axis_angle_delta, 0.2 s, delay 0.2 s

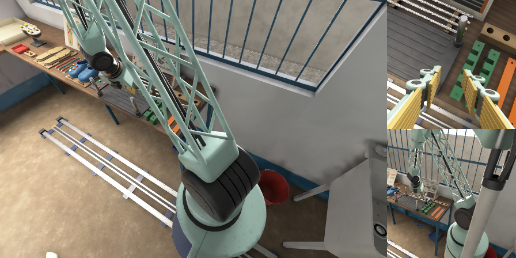R 653 -308 213, 14 -42 -90, -95 -31 -1, 43. Base. Camera 16 148 843, 29 -50 -81, -86 -50 0

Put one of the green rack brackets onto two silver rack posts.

position: -2.9 -6.5 -6.6; rotation: 0.06 0.03 -1.00 15.3
base: 0.0 0.0 0.0
